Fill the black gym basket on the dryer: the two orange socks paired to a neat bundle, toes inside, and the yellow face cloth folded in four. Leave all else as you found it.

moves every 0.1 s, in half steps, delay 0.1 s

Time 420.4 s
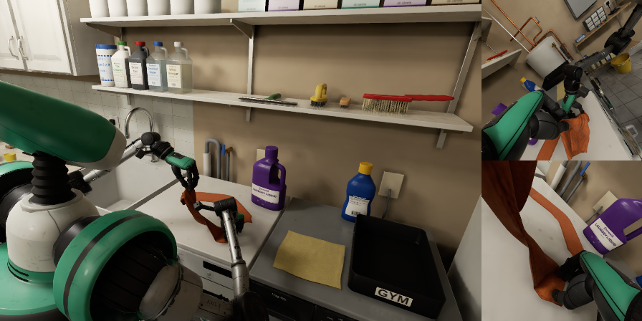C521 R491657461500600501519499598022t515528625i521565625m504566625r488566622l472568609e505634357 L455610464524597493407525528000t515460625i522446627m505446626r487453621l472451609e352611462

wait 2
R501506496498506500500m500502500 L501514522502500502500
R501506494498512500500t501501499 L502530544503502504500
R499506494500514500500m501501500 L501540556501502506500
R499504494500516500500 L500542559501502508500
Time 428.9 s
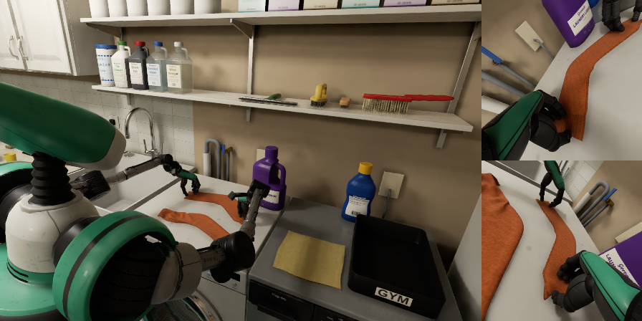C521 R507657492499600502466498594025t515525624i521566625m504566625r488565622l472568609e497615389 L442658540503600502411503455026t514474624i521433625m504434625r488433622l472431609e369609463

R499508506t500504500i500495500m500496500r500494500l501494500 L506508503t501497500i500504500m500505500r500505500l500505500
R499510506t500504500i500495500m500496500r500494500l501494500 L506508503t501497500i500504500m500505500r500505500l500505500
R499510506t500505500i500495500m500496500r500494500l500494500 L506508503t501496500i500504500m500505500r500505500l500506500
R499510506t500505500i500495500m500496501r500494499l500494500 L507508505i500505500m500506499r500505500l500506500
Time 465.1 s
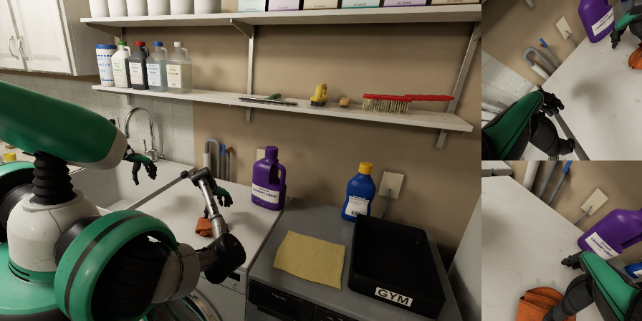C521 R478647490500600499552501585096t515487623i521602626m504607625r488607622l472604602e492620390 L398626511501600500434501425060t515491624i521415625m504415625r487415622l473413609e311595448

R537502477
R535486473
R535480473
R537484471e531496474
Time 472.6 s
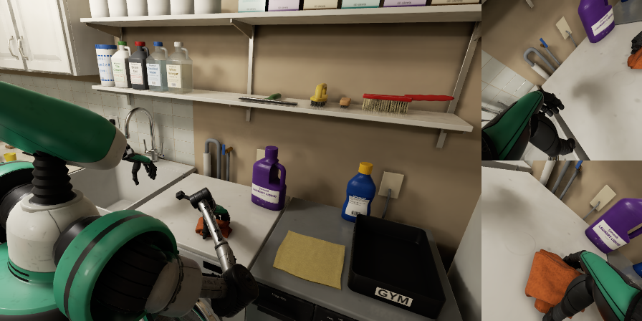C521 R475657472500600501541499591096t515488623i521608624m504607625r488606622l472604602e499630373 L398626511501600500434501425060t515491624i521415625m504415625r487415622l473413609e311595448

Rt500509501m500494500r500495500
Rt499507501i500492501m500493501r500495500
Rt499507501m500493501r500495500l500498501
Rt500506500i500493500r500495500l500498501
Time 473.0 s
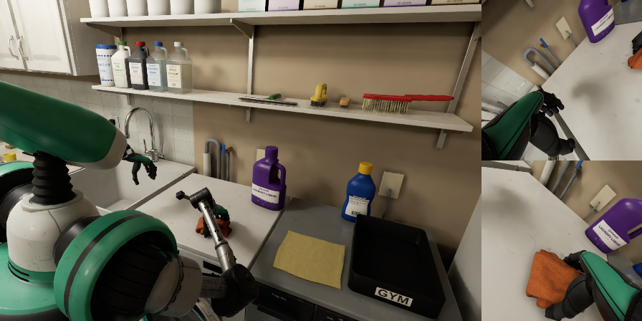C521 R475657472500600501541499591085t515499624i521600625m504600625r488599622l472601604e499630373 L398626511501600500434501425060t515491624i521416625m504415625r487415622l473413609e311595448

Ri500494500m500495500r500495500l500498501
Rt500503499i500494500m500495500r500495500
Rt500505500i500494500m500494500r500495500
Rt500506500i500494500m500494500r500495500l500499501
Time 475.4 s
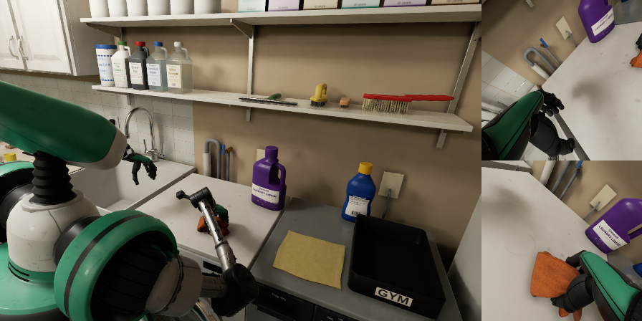C521 R475657472499600500541500591033t515522625i521568626m504573626r487563622l472590609e499630373 L398626511501600500434501425060t515491624i521415625m504415625r487415622l473413609e311595448

Rt500505500i499493500m500495500r500494500
R500504498t500506499i499492499m500495500r500494499
R500504498t500506500i500491499m500495500r500493499
Rt500506500i500491499m500495500r500494499
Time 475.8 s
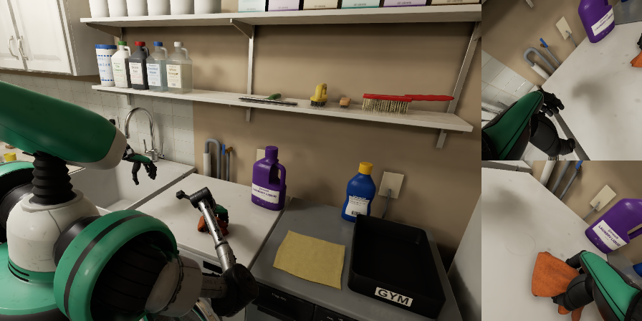C521 R475657472499600501541500591024t515526625i521563626m504566625r487557622l472590609e499630373 L398626511501600500434501425060t515491624i521415625m504415625r487415622l473413609e311595448

Ri500492499m500495500r500494500
Rt500502499i500492499m500495500r500494500
Ri500491499m500494500r500494500
Ri500496499m500494500
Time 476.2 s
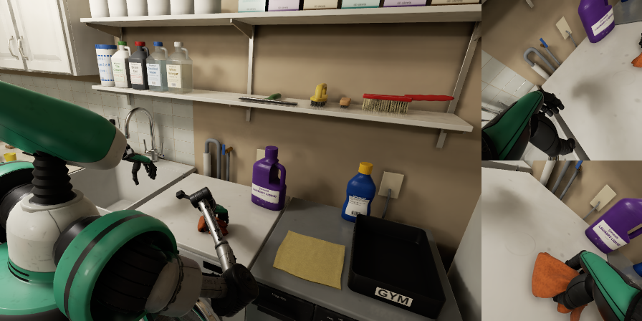C521 R475657472499600500541500591018t515526625i522559627m504560626r487551623l472590609e499630373 L398626511501600500434501425060t515491624i521415625m504415625r487415622l473413609e311595448

R500504498m500494499
Rt500503499m500494499
R500502498m500494500
Rt500502500
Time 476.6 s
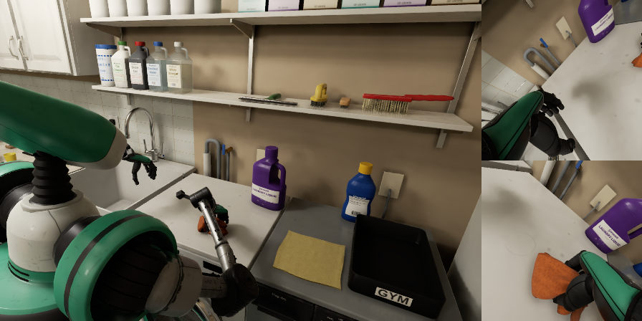C521 R475657472499600500541500591016t515525625i522558626m504553626r487548623l472590609e499630373 L398626511501600500434501425060t515491624i521415625m504415625r487415622l473413609e311595448

Rm500494500
R500504498t501514497i499491497m500496498
Rt503532489i498482493m500492495l501499500
Rt505546479i498475488m501488492l501498501
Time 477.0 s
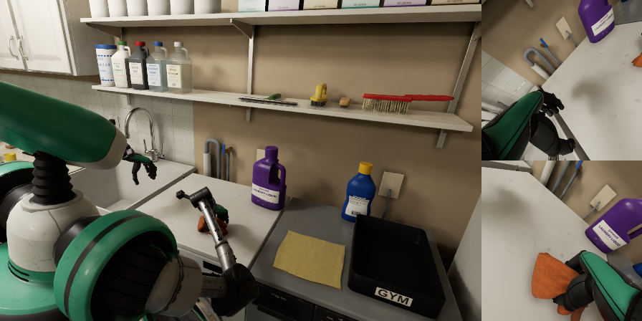C521 R475657472499600500541500591011t515526624i521555626m504550626r487548622l472590609e499630373 L398626511501600500434501425060t515491624i521415625m504415625r487415622l473413609e311595448

Rt506544478i498475488
Rm502487493l500498501
R502502500i498474487m502486493
Rt506542478m502484492l500499500
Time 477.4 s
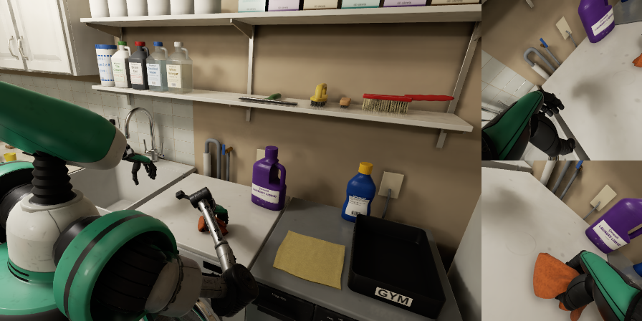C521 R475657472499600500541500591006t514531623i521554626m503551626r487548623l472588610e499630373 L398626511501600500434501425060t515491624i521415625m504415625r487415622l473413609e311595448

Rt506542478i497473487l501500500
hold
R500492500i497473486m501483491
R500470500t506543477i497472486
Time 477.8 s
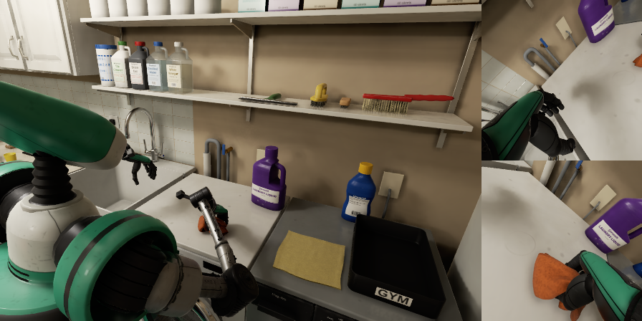C521 R475657472500600500541500591006t515531623i522553626m505551626r487548623l472587610e499630373 L398626511501600500434501425060t515491624i521415625m504415625r487415622l473413609e311595448

R500442502i497472486
R500420502t507543477
R500406500500500498500i497471485
R500402500
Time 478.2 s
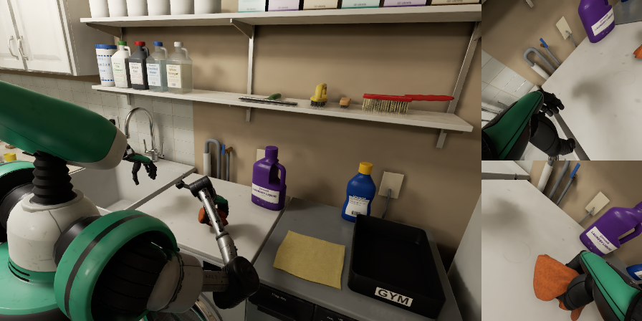C521 R476644473499600500541500591005t514532623i521553626m502551627r487548623l472587610e500627376 L398626511501600500434501425060t515491624i521415625m504415625r487415622l473413609e311595448

R500408500t507544477
R500422500498500500500
R500442500
R500470500
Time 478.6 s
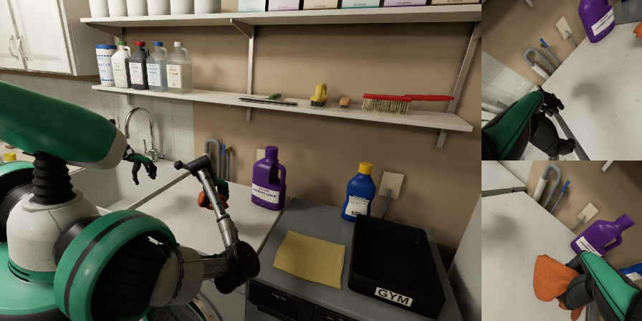C521 R475626472500600500541500591005t514532624i522553626m502551627r487548623l472587610e500620383 L398626511501600500434501425060t515491624i521415625m504415625r487415622l473413609e311595448

R500490500
hold
hold
hold
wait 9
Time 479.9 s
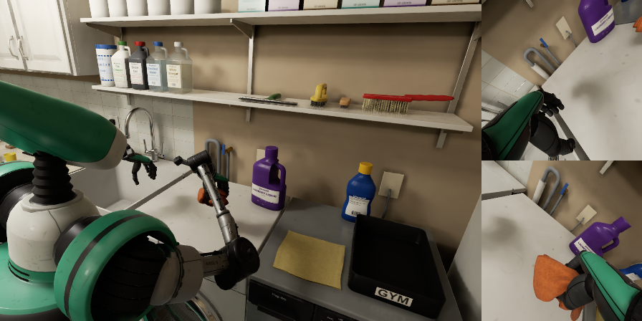C521 R475624473500600499541501591005t514532624i522553626m502551627r487548623l472587610e500618384 L398626511501600500434501425060t515491624i521415625m504415625r487415622l473413609e311595448

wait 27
B500499500
B500494501
B501487502
B502478503
L506498497500500502500 B503469503
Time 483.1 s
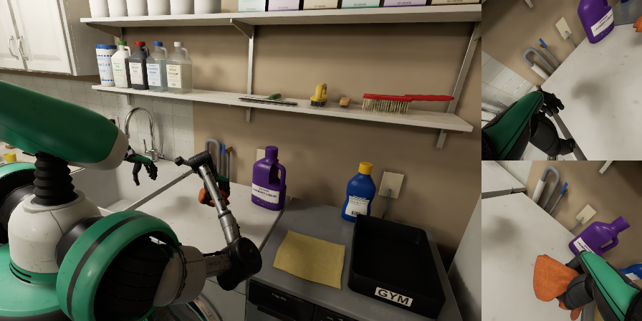C521 R477624472500600499541501591005t514532624i522553626m502551627r487548623l472587610e502618384 L399626510501600500434501425060t515491624i521416625m504415625r487415622l473413609e313595446

L506498497 B503461505
B504454506
B504447507
B505441507
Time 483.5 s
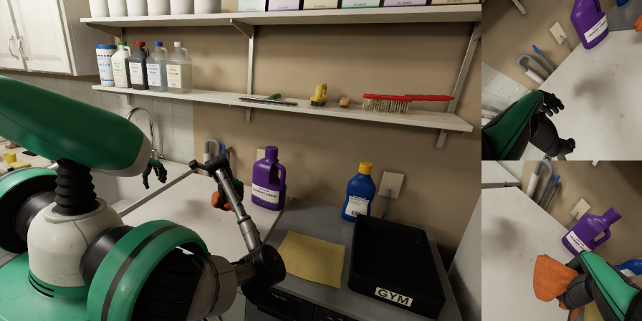C521 R492624465500600499539501592005t514532624i522553626m502551627r487548623l472587610e516618378 L414626502500600500435500424060t515491624i521416625m504415625r487415622l473413609e327595438

B505436508
B505433508
B506430509
B506428509
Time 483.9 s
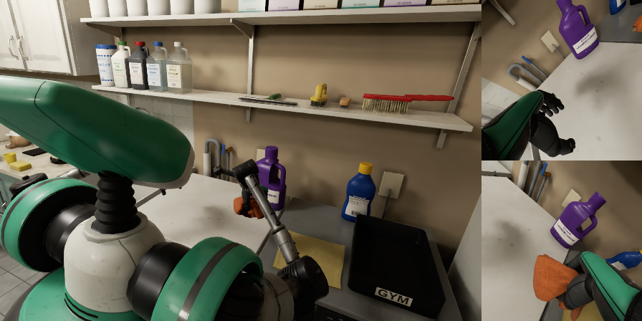C521 R514624454500600499537501593005t514532624i522553626m502551627r487548623l472587610e539618369 L435626489500600500437500422060t515491624i521415625m504415625r487415622l473413609e348595425

R500500500 B506427509
B506428509
B506430509
B505433509
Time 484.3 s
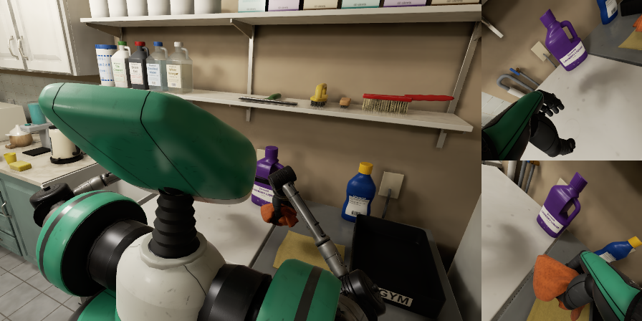C521 R539624444500600499535500594005t515532624i522553626m502551627r487548623l472587610e566618359 L459626477500600500439500420060t515491624i521416625m504415625r487415622l473413609e374595410

B505436508
B505441507
B505447507
B504453506
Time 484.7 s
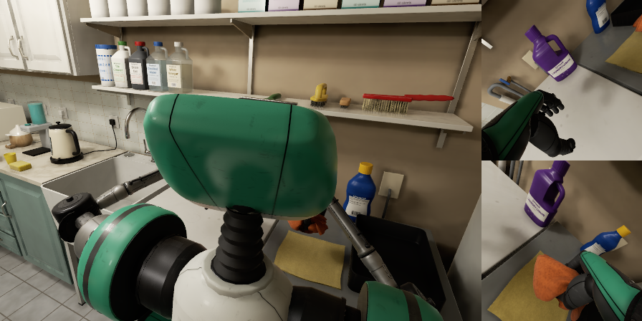C521 R561624435500600499533501595005t515532624i522553626m502551627r487548623l472587610e590618351 L480626466500600500441500419060t515491624i521415625m504415625r487415622l473413609e397595397

B503460505
B502469504
B502478503
B501486502
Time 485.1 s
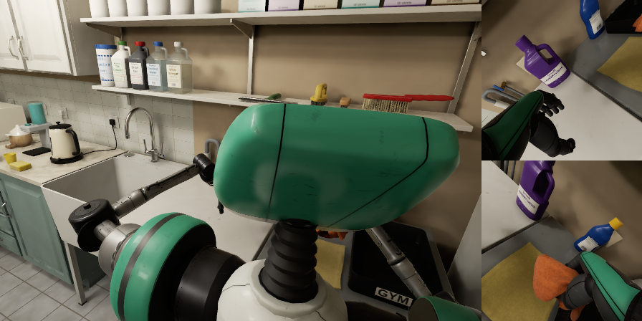C521 R573624431500600499531501595005t515532624i522553627m502551627r487548623l472587610e605618346 L491626461500600500442500418060t515491624i521415625m504415625r487415622l473413609e412596389

hold
hold
hold
hold
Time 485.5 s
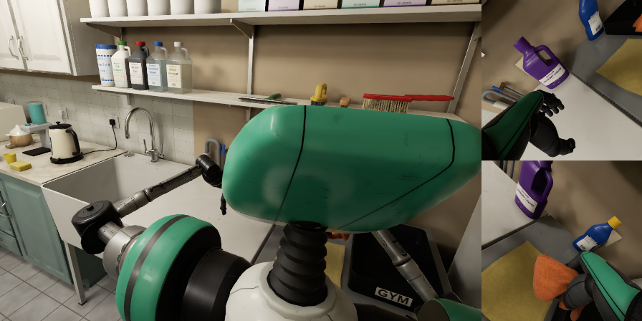C521 R575624430500600499531501595005t515532624i522553627m502551627r487548623l472587610e609618345 L494626460500600500443500418060t515491624i521415625m504415625r487415622l473413609e415596388

hold
hold
hold
hold
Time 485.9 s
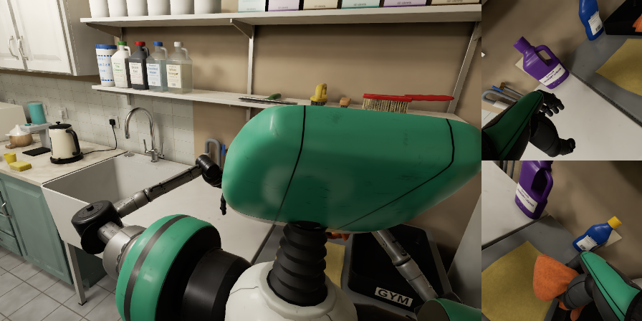C521 R575624430500600499531501595005t515532624i522553627m502551627r487548623l472587610e609618345 L494626460500600500443500418060t515491624i521415625m504415625r487415622l473413609e415595388

R527500490500504500500 L518506485t500497500i500503500m500503500r500503500l500503500
R560500478500506500500 L540514468500502500500t500492500i500509500m500508500r500508500l500509500
R589502468500510500500 L558520454500504500500t500488500i500512500m500512500r500512500l500512500
R602504464500512500500 L568522447500504500500t500489500i500512500m500512500r500512500l500511500
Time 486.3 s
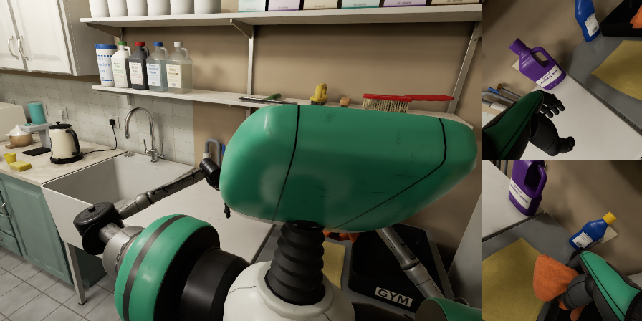C521 R583624427500600500534500594005t515532624i522553627m502551627r487548623l472587610e612619342 L499628456500600500442500419050t515486624i521421625m504421625r487421622l473420609e415597388

R606502464500512500500 L569524444500504500500t500496500i500502500m500501500r500506500l500505500
R606502462500512500500 L570524446500504500500t501482496i500509498m500504499r500503500l500503500
R606504462500512500500 L569526444500504500500t500498500i500502500m500502500
R602510464500514500500e539496440 L573526444500504500500t501493498i500505499m500504499
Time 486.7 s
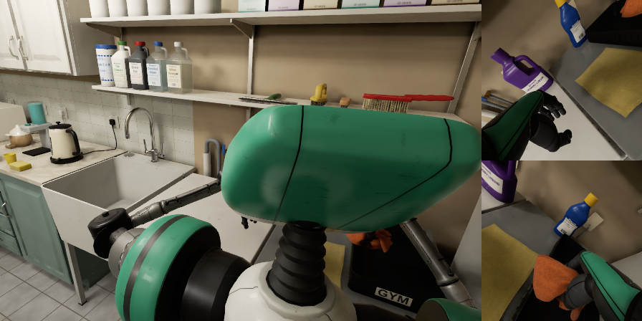C521 R602625420500600500541500591005t514532624i522553626m502551627r487548623l472587610e621620330 L512633446500600500440500420032t515475624i521429625m504427625r487429622l473427609e421603392

R585534471498512500500 L575526442500504500500t502484495i500510498m500507498
R564560477498508500500 L575526442500504500500t500504501i500498500m500501500
R535582487 L566524447500504500500i500495501
R513588494 L553518459i500493502
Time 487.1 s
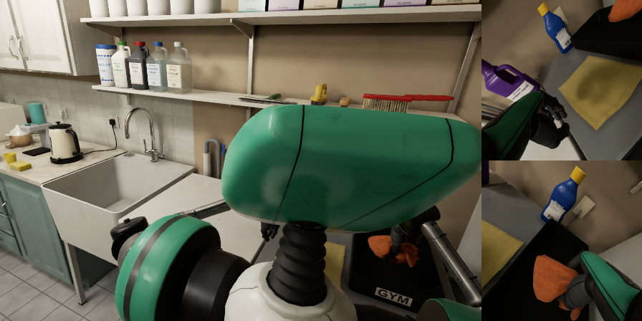C521 R620632414499600499548501588005t514532624i522553626m502551627r487548623l472587610e627621318 L527638433500600500438500422012t517463621i521438624m504434624r487430622l473428609e431612396

R502578498 L538514471500502500500t499505501m500498501
R498562500 L527510478
R498552500 L518506483
R498546500 L513504488
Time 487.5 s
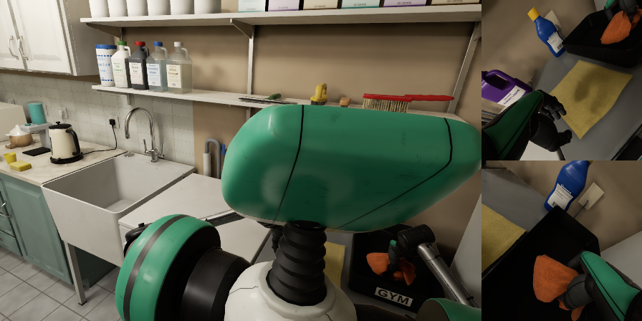C521 R622650414500600499549501587005t514532624i522553626m502551627r487548623l472587610e626626312 L537642426500600500437500423030t515476624i521431626m504431626r487430622l473428609e439617398

R500528500 L507502493
hold
L500500500500502500500
hold
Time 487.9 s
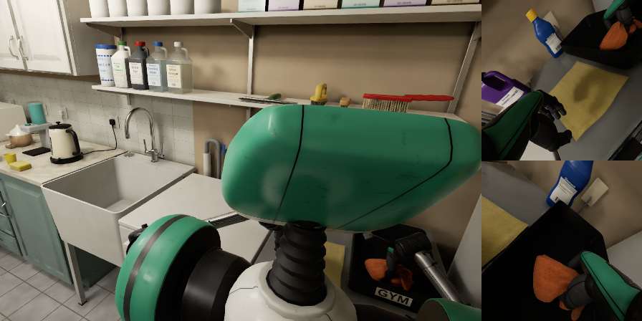C521 R622655414500600499549501587005t514532624i522553626m502551627r487548623l472587610e625628311 L538642425500600500436500423030t515476624i521431626m504430626r487430622l473428609e440618398

hold
R500502498t507543478i496472486m503483491r501499499l500501500
R500504498t504528489i498487495m502497497r500505500l500503499
R500504500502500500500t502494501i499518502m501525501r497531503l500507498
R500504500t501468501i499535500m500544499r499543500l501507497
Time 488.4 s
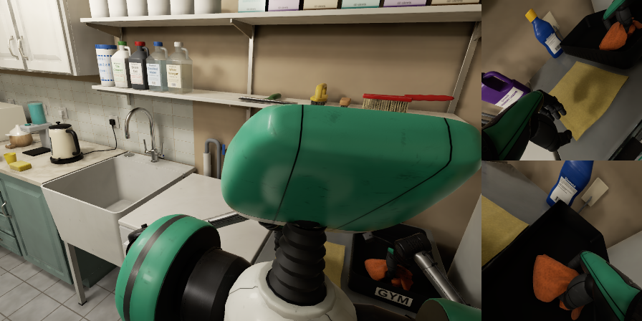C521 R622655414500600499549501587006t514532624i522554627m504552628r487550623l472588610e625628310 L538642425500600500436500423030t515476624i521431626m504430626r487430622l473428609e440618398

Rt501461501i499539498m501537498
Rt501468498i499531495m501526496r500519497l501503499
Rt500489499i500512498m501517495r501509498l501501500
Rt500499500i500502500m500505499r502504499l500502499
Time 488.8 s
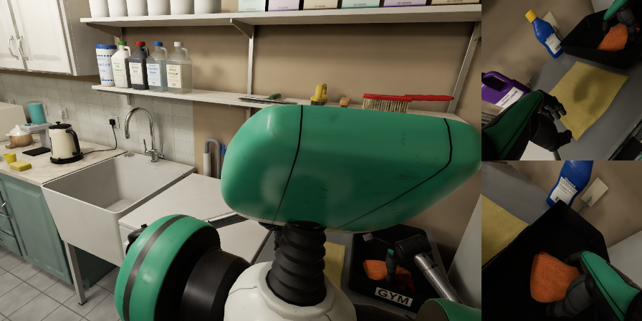C521 R622656413500600500549500587082t515498625i520595626m504594626r486593623l472596607e625629310 L538642425500600500436500423030t515476624i521431626m504430626r487430622l473428609e440618398

Ri501498501m500498501
Rt500502500m499496502r501499499l499500500
Rt500509501i500495500m500496501r500496500l500499501
Rt500516502i500492501m500495501
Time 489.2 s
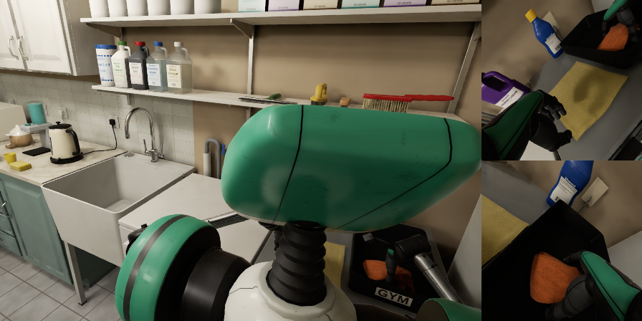C521 R622656414500600500549500587086t515497625i521597626m504598625r488596622l473594607e625629310 L538642425500600500436500423030t515476624i521431626m504430626r487430622l473428609e440618398

Rt500516501i500491501m500495500r500497500l500499500
Rt500508500i500496500r500497500l500498501
Rt500497499i500501500m500499500r500497500
Rt500489499i500504499r500495500l500496501
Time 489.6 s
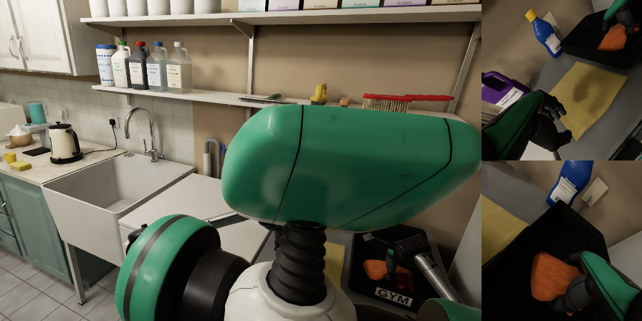C521 R622656414500600500549500587062t515513626i521588626m504593625r488592622l472593608e625629310 L538642425500600500436500423030t515476624i521431626m504430626r487430622l473428609e440618398

Rt500491499i500502499m500499500l500496501
hold
hold
hold
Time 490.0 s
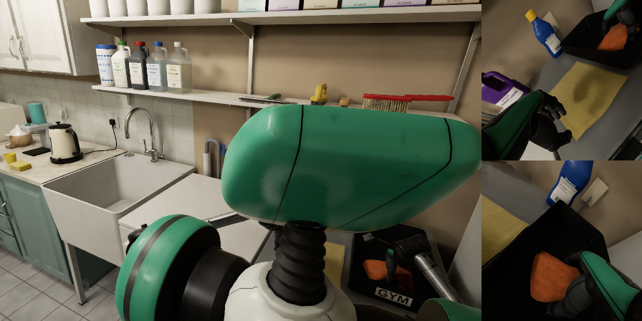C521 R622656414500600500549500587073t515503625i521590625m504592625r488587622l472589609e625629310 L538642425500600500436500423030t515476624i521431626m504430626r487430622l473428609e440618398

hold
R500496500
R500476500
R500454500
R498434500
R500426500
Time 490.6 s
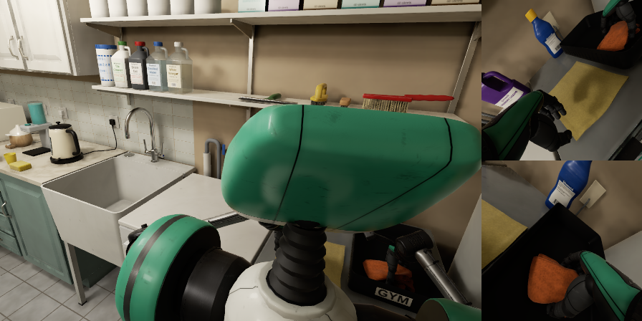C521 R622651414500600500549500587073t515503625i521590625m504592625r488587622l472588609e625628311 L538642425500600500436500423030t515476624i521431626m504430626r487430622l473428609e440618398

R500432500
R500446498t500495500i500506500m500504500r500510500l500509497
R500470498
R500490500l500506498
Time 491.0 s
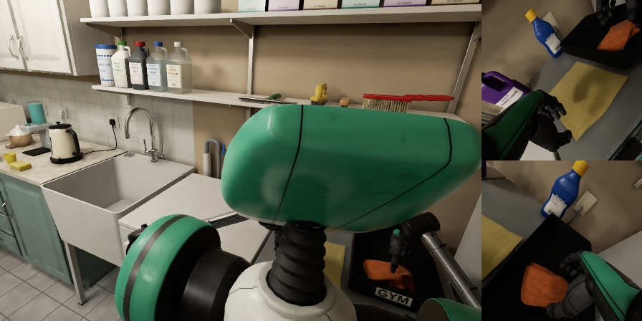C521 R622638414500600500549500587074t515502625i521591625m504592625r488587622l472589609e627624315 L538642425500600500436500423030t515476624i521431626m504430626r487430622l473428609e440618398

Rl500502499
hold
hold
R490484499500500498500t500503500i500496500m500496500r500497500l500497501 L502504498498498500500
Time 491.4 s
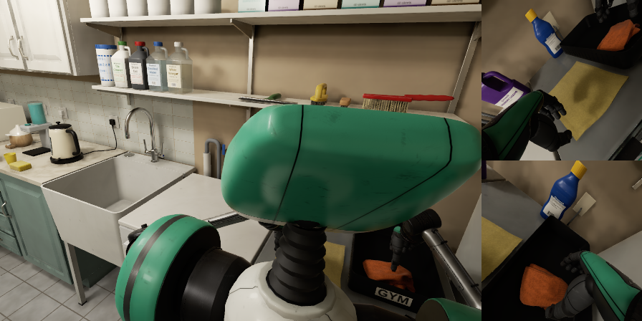C521 R622636414500600500549500587083t515497625i521596625m504596625r488597622l472596607e627623316 L538642425500600500436500423030t515476624i521431626m504430626r487430622l473428609e440618398

R475468497t500508500i500490500m500490500r500491500l500492503e504488516 L501510496
R453468496498494500500t500510500i500488500m500488500r500488500l500488502 L501512496e500500500
R433480495498486500500t500510500i500488500m500488500r500489500l500488500 L501510496500498500500e500498500
R421490494500482500500t500510500i500488500m500488500r500488500l500491499 L502506498
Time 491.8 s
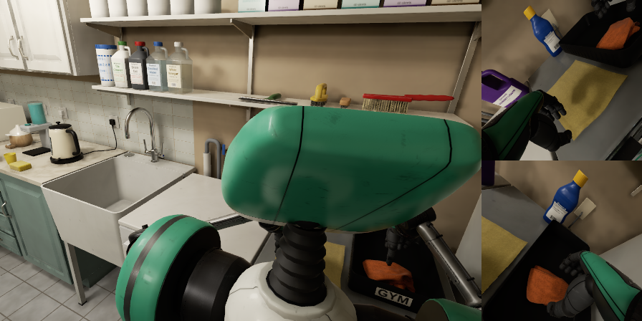C521 R617632413500600500547500588067t515505625i521587625m504587625r488588622l473587610e627622318 L538644424500600499436499423030t515476624i521431626m504430626r487430622l473428609e440618398

R418496493500480500500t500509500i500488500m500488500r500488500l499491499 L502508498
R418500493500480500500t500509500i500490500m500490500r500488500l500495500 L502506498
R418500493500480500500t500509500i500495500m500495500r500495500l500495500 L502506498
R418506493500480502500t500503499i500497499r500497500 L502504498500498500500
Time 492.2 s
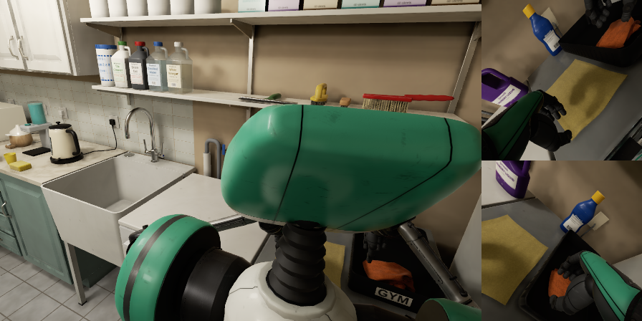C521 R598630412501600500533500594038t515517625i521571625m504571625r488572622l473574609e624624321 L539646424500600499437500422030t515476624i521431626m504430626r487430622l473428609e441618398

R420512492500480502500t501517496i500489498m500494499 L502504498
R425528494498482500500t500503500i500499500m500499500 L502506498
R435542495498486500500t501509499i500497500m500497499 L502508498
R445556495500490502500t500496501i500505501m500502500 L502510498500498500500
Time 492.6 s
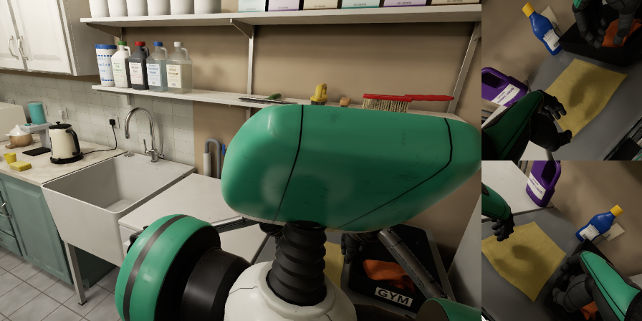C521 R582635410501600500520500598024t515528623i521566625m504568625r488570622l472572609e620627324 L539647423500600499438499422030t515476624i521431626m504430626r487430622l473428609e441619398

R457562496500492502500t500497501 L501508496
R469554496500494500500 L501506496
R477538497500496500500 L502504498
R488520500
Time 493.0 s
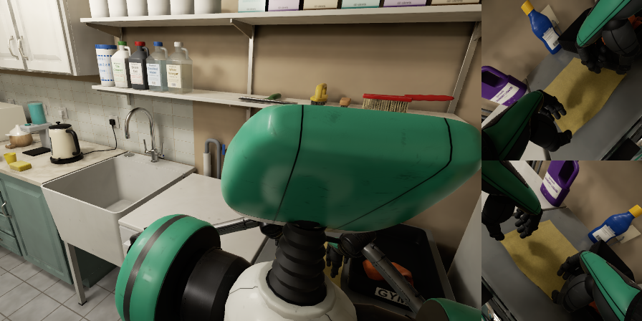C521 R573646409501600500515500599029t515525624i521569625m504569625r488570622l473572609e616632322 L539649423500600499439499421030t515476624i521431626m504430626r487430622l473428609e441620397

R496508499500498500500
hold
hold
R500502500 L500502500
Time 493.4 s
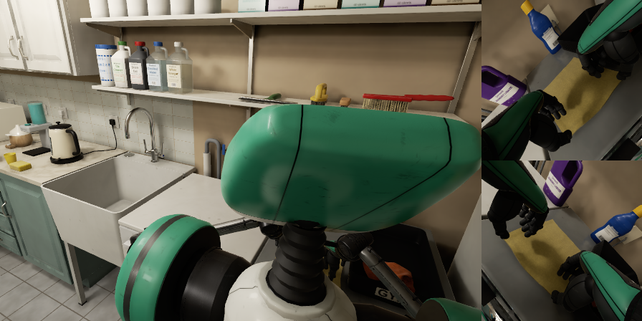C521 R572648409501600500514500599029t515525625i521569625m504569625r488570622l473572609e616633321 L540649423500600499439499421030t515476624i521431626m504430626r487430622l473428609e441620397

R500516500502502502500 L497518504502502500500
R502534500502504502500 L495534509504504499500
R502542498504506499500 L493542509504504497500
R502540498 L493540509502504498500
